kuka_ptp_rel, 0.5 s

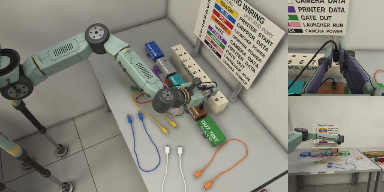R joints -13 102 102 86 -29 -76 83, 959 -247 186, 94 13 -30, 14 -99 0, 13. Torso joints 592. Base. Camera 523 -655 896, 19 54 -82, 94 -33 0

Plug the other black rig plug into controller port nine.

PTP_REL {A1 4.89, A2 -5.58, A3 5.93, A4 -13.53, A5 10.52, A6 7.83, A7 -4.94}
GRIP(0.0)
